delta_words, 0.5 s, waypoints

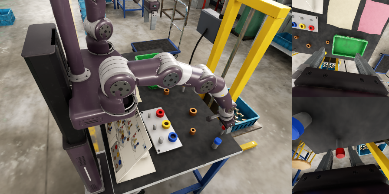R 491 800 588, 34 94 9, -27 0 96, 48. L 42 402 1001, 0 100 0, -33 0 94, 94. Base. Camera 1660, 4 70 71, 100 -5 0

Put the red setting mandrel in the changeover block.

R up 6 tipaway 0 close 48 L right 0 B500500500
